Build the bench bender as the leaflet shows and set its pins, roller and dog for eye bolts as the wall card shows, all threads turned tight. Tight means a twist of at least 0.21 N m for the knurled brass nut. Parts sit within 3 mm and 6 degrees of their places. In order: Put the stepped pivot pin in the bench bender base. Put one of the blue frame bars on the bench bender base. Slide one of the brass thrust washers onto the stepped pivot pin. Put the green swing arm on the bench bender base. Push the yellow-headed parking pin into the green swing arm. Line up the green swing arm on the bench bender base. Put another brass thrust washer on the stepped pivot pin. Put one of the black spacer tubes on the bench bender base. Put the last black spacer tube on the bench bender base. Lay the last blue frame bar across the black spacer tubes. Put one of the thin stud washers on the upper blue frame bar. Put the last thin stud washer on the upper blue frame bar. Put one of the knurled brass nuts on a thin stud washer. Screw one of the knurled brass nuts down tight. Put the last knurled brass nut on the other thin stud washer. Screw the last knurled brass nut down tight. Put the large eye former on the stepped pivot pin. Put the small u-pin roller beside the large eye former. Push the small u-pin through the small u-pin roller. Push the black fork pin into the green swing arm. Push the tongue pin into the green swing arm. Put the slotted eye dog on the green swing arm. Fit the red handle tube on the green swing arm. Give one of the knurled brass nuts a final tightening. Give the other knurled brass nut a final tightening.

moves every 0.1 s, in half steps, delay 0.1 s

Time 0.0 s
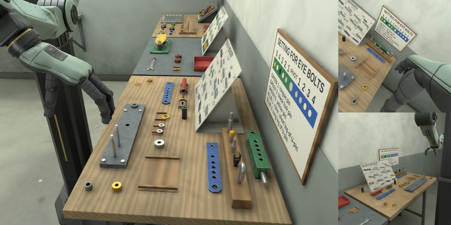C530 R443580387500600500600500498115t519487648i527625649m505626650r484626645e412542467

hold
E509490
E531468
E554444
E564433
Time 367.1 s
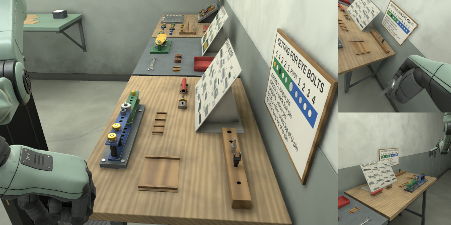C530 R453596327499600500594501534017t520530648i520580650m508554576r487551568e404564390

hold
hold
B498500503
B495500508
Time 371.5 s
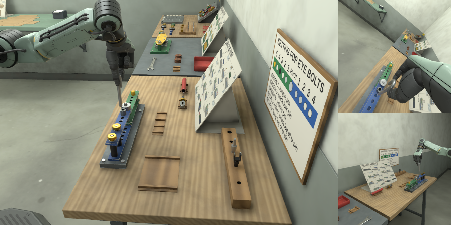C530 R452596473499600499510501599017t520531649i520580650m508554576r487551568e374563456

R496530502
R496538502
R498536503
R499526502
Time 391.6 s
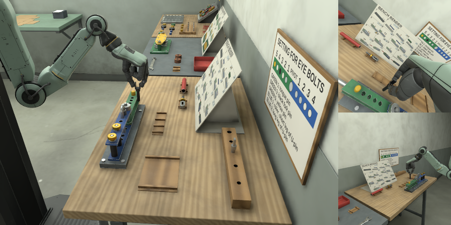C530 R460614505501600499600499491006t519539648i521574650m508554576r487552567e367611480

R463502540
R482514521
R494516508
hold
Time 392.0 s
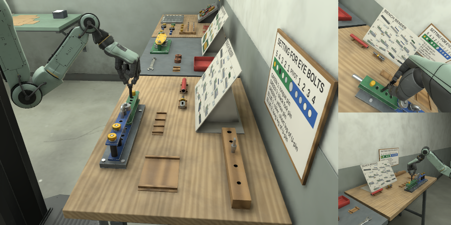C530 R454616511500600499600500491006t519539648i521574650m508554576r487552567e364611479

R500502500
hold
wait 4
R499502498502502499500
R497506499503504497500
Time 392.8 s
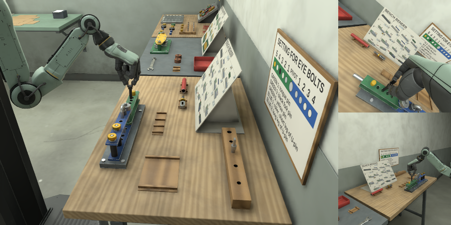C530 R454616511500600499600500491006t519539648i521574650m508554576r487552567e364611479

R497510499501504497500
R497510499
R500510500
R500508500
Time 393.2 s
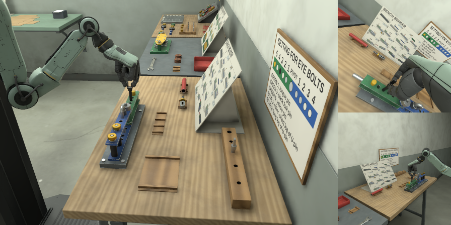C530 R454618511501600500599499489006t519539648i521574650m508554576r487552567e361611477

R500508500
R500508500
hold
hold
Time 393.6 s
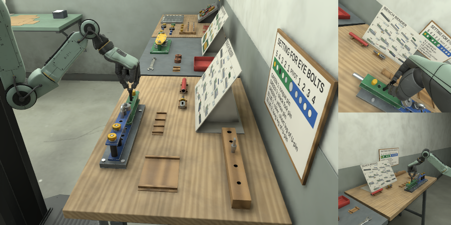C530 R454620511501600501599499489006t519539648i521574650m508554576r487552567e360611477

hold
R500516500
R500532500499500498500
R498534501
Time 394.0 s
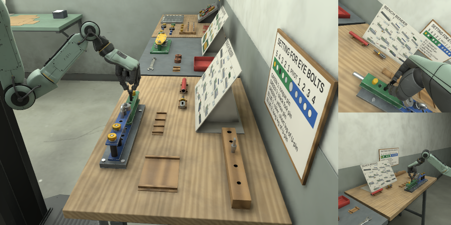C530 R454624511501600500599499489006t519539648i521574650m508554576r487552567e358611476

R498530501
R500524500
R502516499t502510497i502489496
R500510500t501504499i501496499
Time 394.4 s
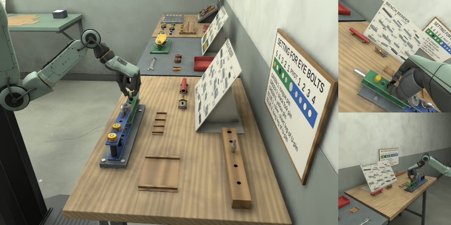C530 R454629511502600500599498489006t519539648i521574650m508554576r487552567e355611474

Rt500499500i500501500
hold
R500500500t500499500i500501500
Rt500499500
Rt500497500i499503500
Rt500493500i499506500m500499503r500498503
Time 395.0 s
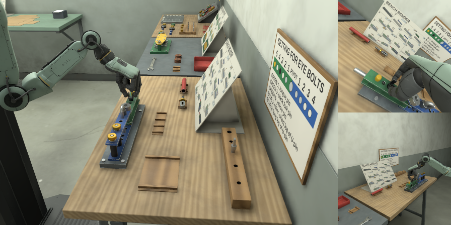C530 R454630511502600500599498489010t519536648i521577650m508554576r487552567e354611474

Rt500494500i499505500m500500505r500497507
Rt500497500m500499509r500497508
Rm500499508r500498507
Rm499501505r500500505
